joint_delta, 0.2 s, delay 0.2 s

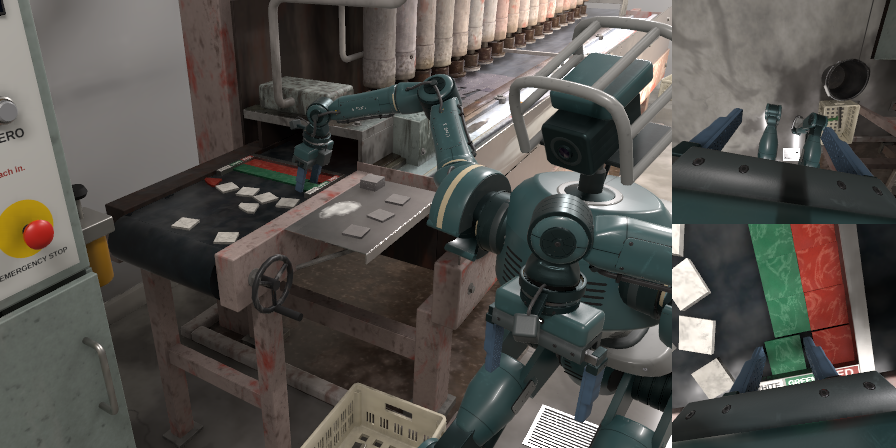R joints 51 142 -85 80 -61 61 15, -3 -763 814, 6 -26 -96, -97 -22 0, 54. L joints 129 36 -100 102 -57 97 -115, 395 132 930, 0 0 -100, 0 -100 0, 110. Torso joints 154. Base. Camera 955 395 1433, -61 -66 -44, -73 68 -2

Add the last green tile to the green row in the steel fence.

R430496516529461488548500
